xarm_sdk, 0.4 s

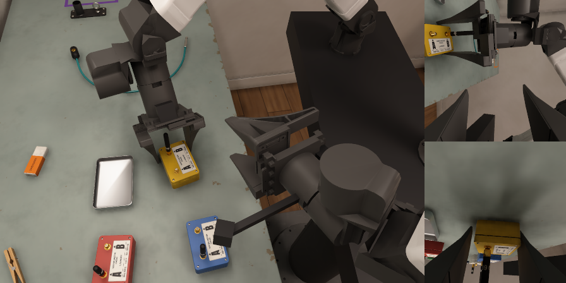R 446 -42 17, -23 58 -78, -93 -37 0, 62. L 339 28 157, 44 -87 -22, 14 -18 97, 75. Camera 381 296 559, -2 -56 -83, -100 2 1
right.set_servo_cartesian([445.8, -42.3, 17.1, 180.0, 38.9, -68.4])
right.set_gripper_position(704)
left.set_servo_cartesian([338.5, 28.3, 156.5, 102.9, 2.2, 27.1])
left.set_gripper_position(850)

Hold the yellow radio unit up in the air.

right.set_servo_cartesian([442.8, -44.2, 19.8, 178.5, 38.6, -69.4])
right.set_gripper_position(505)
left.set_servo_cartesian([339.4, 27.0, 154.0, 102.9, 1.0, 26.7])
